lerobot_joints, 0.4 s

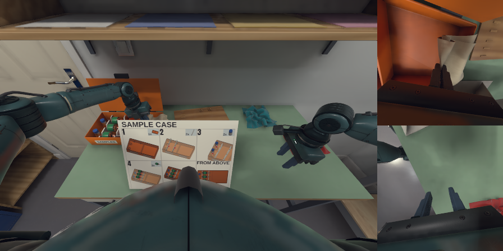R joints 73 85 -86 127 81 -81 -42, 326 -350 152, -1 1 -100, 100 -10 -1, 41. L joints 80 36 -100 65 103 -66 24, 566 217 87, -1 -25 -97, -1 -97 25, 3. Torso joints 470. Base. Head 0 48. Camera 108 0 576, 67 0 -74, 0 -100 0
{"right_j1.pos": 72.7, "right_j2.pos": 84.9, "right_j3.pos": -85.9, "right_j4.pos": 126.7, "right_j5.pos": 81.4, "right_j6.pos": -80.5, "right_j7.pos": -41.9, "right_grip.pos": 38, "left_j1.pos": 80.3, "left_j2.pos": 35.7, "left_j3.pos": -99.7, "left_j4.pos": 64.6, "left_j5.pos": 103.4, "left_j6.pos": -66.5, "left_j7.pos": 24.2, "left_grip.pos": 3, "t1.pos": 470.1, "forward.pos": 0.0, "left.pos": 0.0, "turn_left.pos": 0.0, "pan.pos": 0.0, "tilt.pos": 47.9}

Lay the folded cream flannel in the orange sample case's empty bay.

{"right_j1.pos": 72.7, "right_j2.pos": 84.9, "right_j3.pos": -85.9, "right_j4.pos": 126.7, "right_j5.pos": 81.4, "right_j6.pos": -80.5, "right_j7.pos": -41.9, "right_grip.pos": 38, "left_j1.pos": 79.4, "left_j2.pos": 35.7, "left_j3.pos": -100.2, "left_j4.pos": 63.7, "left_j5.pos": 102.4, "left_j6.pos": -65.9, "left_j7.pos": 23.6, "left_grip.pos": 0, "t1.pos": 470.1, "forward.pos": 0.0, "left.pos": -0.1, "turn_left.pos": 0.0, "pan.pos": 0.1, "tilt.pos": 48.0}
